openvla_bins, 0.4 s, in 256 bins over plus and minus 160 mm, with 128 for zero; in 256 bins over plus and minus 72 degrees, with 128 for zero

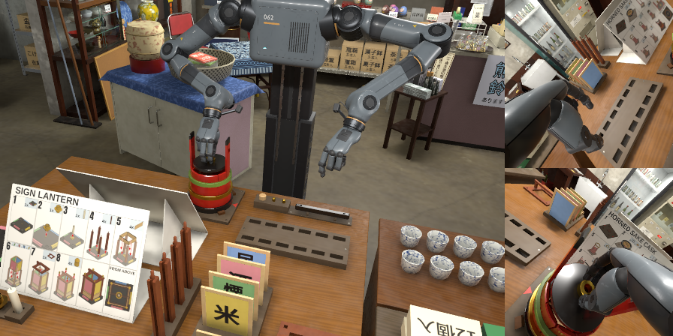R -146 -39 1492, -3 87 48, -27 46 -85, 25, tips 15 27 124, 25 69 125, 6 69 124, -14 43 56. L 243 5 1296, -4 85 52, 67 -37 65, 33, tips 17 -13 124, 27 -80 125, 6 -44 75, -13 -40 67. Base. Camera 938, 4 -86 -51

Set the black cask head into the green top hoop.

128 132 129 130 127 129 26 129 128 128 128 128 128 128 128 128 128 128 128 128 128 128 128 128 128 88 128 128 128 128 128 128 128 128 128 128 128 128 128 128 128
